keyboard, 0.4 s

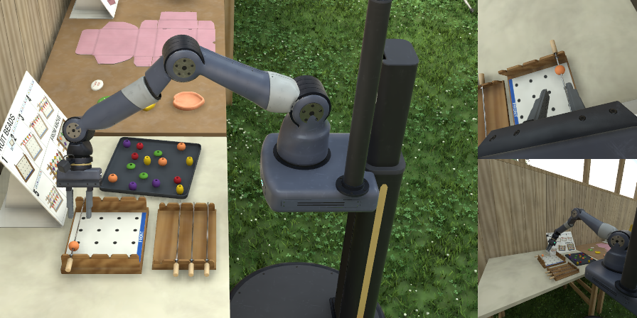R -393 1264 1430, 1 86 -51, -100 0 -2, 36. Base. Camera 1376, 1 60 80, 100 -2 0

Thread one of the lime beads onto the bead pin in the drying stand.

> d18 r3 w71 i15 j1
